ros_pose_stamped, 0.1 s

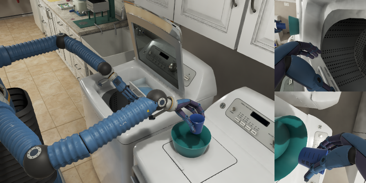R 796 -860 1109, 40 -64 -66, 86 50 4, 66, tips 15 -1 143, 23 80 143, 6 81 143, -10 80 139. L 785 -282 913, 64 -7 -77, 11 99 0, 116, tips 15 27 139, 23 -111 142, 6 -111 142, -11 -112 137. Camera 159 -1416 1848, 42 70 -58, 86 -52 0
right_pose: {position: {x: 0.7961, y: -0.8597, z: 1.1086}, orientation: {x: 0.461, y: 0.785, z: -0.191, w: 0.368}}
right_gripper: {position: 0.0662}
right_thumb: {thumb_x: 0.0155, thumb_y: -0.0007, thumb_z: 0.1433}
right_index: {index_x: 0.0228, index_y: 0.0804, index_z: 0.1432}
right_middle: {middle_x: 0.0056, middle_y: 0.0806, middle_z: 0.1432}
right_ring: {ring_x: -0.0101, ring_y: 0.0800, ring_z: 0.1385}
left_pose: {position: {x: 0.7847, y: -0.2821, z: 0.9129}, orientation: {x: 0.050, y: 0.939, z: -0.020, w: 0.340}}
left_gripper: {position: 0.1162}
left_thumb: {thumb_x: 0.0151, thumb_y: 0.0268, thumb_z: 0.1388}
left_index: {index_x: 0.0230, index_y: -0.1108, index_z: 0.1422}
left_middle: {middle_x: 0.0060, middle_y: -0.1109, middle_z: 0.1421}
left_ring: {ring_x: -0.0105, ring_y: -0.1115, ring_z: 0.1375}

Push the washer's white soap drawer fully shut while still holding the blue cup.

right_pose: {position: {x: 0.7957, y: -0.8588, z: 1.1093}, orientation: {x: 0.461, y: 0.784, z: -0.192, w: 0.368}}
right_gripper: {position: 0.0506}
right_thumb: {thumb_x: 0.0158, thumb_y: 0.0148, thumb_z: 0.1456}
right_index: {index_x: 0.0218, index_y: 0.0681, index_z: 0.1409}
right_middle: {middle_x: 0.0057, middle_y: 0.0728, middle_z: 0.1416}
right_ring: {ring_x: -0.0106, ring_y: 0.0765, ring_z: 0.1374}
left_pose: {position: {x: 0.7847, y: -0.2818, z: 0.9136}, orientation: {x: 0.050, y: 0.939, z: -0.020, w: 0.340}}
left_middle: {middle_x: 0.0060, middle_y: -0.1108, middle_z: 0.1421}
left_ring: {ring_x: -0.0106, ring_y: -0.1115, ring_z: 0.1375}
